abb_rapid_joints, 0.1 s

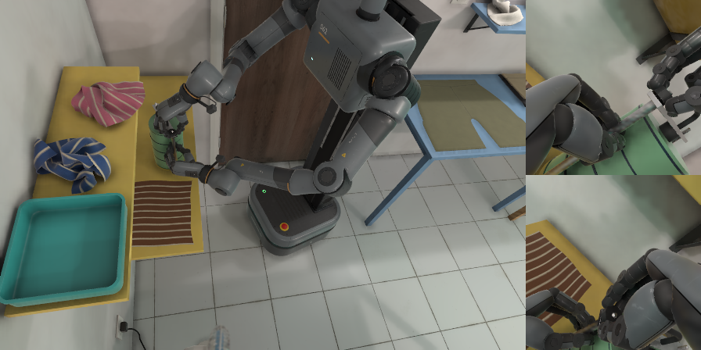R joints 35 22 -40 102 7 -89 56, 620 -68 231, 5 -1 -100, 99 -11 5, 17, tips 15 26 123, 24 57 125, 6 62 126, -14 43 56. L joints 42 29 -77 73 66 28 79, 617 -77 149, 2 -100 1, -100 -2 0, 0, tips 17 -42 123, 24 -53 124, 6 -51 123, -13 -55 120. Torso joints 717. Base. Camera 768 619 1026, -36 -45 -82, -88 45 14
T_ROB_R: MoveAbsJ [35.3,21.9,-39.8,101.6,7.2,-89.0,56.2], vmax, fine, tool0;
T_ROB_R: g_MoveTo 17.1;
T_ROB_R: Set_thumb [15.0,26.0,123.2];
T_ROB_R: Set_index [24.4,57.2,124.7];
T_ROB_R: Set_middle [5.6,62.0,125.6];
T_ROB_R: Set_ring [-13.6,43.0,56.1];
T_ROB_L: MoveAbsJ [41.6,29.0,-76.7,73.2,66.0,27.8,79.1], vmax, fine, tool0;
T_ROB_L: g_MoveTo 0.0;
T_ROB_L: Set_thumb [17.2,-41.5,122.6];
T_ROB_L: Set_index [24.0,-52.7,124.0];
T_ROB_L: Set_middle [5.6,-51.2,123.4];
T_ROB_L: Set_ring [-13.3,-55.4,120.1];
Set_torso [716.6];
Set_base [0.0,0.0,0.0];

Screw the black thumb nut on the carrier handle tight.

T_ROB_R: MoveAbsJ [35.1,22.0,-39.8,101.7,7.2,-89.3,56.2], vmax, fine, tool0;
T_ROB_R: g_MoveTo 20.0;
T_ROB_R: Set_thumb [15.7,24.1,123.2];
T_ROB_R: Set_index [24.4,59.5,124.7];
T_ROB_R: Set_middle [5.6,63.5,125.7];
T_ROB_R: Set_ring [-13.5,43.1,56.0];
T_ROB_L: MoveAbsJ [41.6,29.2,-76.5,73.5,66.1,27.7,79.0], vmax, fine, tool0;
T_ROB_L: Set_thumb [23.1,-64.6,112.3];
T_ROB_L: Set_index [23.0,-35.8,116.1];
T_ROB_L: Set_middle [5.6,-52.6,124.8];
T_ROB_L: Set_ring [-13.3,-50.9,118.0];
